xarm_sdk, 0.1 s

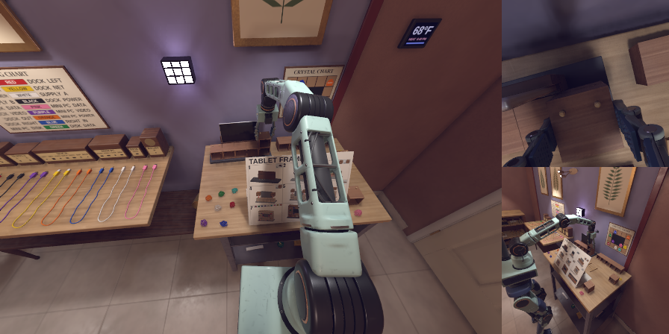R 736 85 139, 14 2 -99, 16 -99 0, 65. Base. Camera -1 137 706, 67 2 -74, 3 -100 0
arm.set_servo_cartesian([736.3, 84.9, 139.3, -179.9, -8.1, 9.3])
arm.set_gripper_position(399)
base.move(0.0, 0.0, 0.0)

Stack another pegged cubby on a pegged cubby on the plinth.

arm.set_servo_cartesian([736.2, 85.1, 138.3, -179.9, -7.9, 9.3])
arm.set_gripper_position(351)
